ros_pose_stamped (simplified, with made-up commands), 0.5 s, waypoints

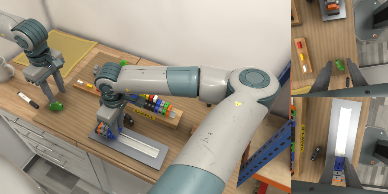R 423 2 89, 0 0 -100, -100 -7 0, 25. L 407 261 140, 0 0 -100, -100 -7 0, 44. Base. Camera 120 -258 748, 57 29 -77, 49 -87 4
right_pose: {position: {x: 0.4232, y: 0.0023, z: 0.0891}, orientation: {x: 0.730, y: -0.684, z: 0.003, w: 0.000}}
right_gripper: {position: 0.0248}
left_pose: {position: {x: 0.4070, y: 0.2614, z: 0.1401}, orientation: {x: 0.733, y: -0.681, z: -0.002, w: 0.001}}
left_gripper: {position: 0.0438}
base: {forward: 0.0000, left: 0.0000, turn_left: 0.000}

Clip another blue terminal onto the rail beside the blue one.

right_pose: {position: {x: 0.4229, y: 0.0067, z: 0.0791}, orientation: {x: 0.730, y: -0.684, z: 0.002, w: 0.000}}
right_gripper: {position: 0.0150}
left_pose: {position: {x: 0.4061, y: 0.2603, z: 0.1397}, orientation: {x: 0.733, y: -0.680, z: -0.001, w: 0.002}}
base: {forward: -0.0001, left: -0.0003, turn_left: 0.000}
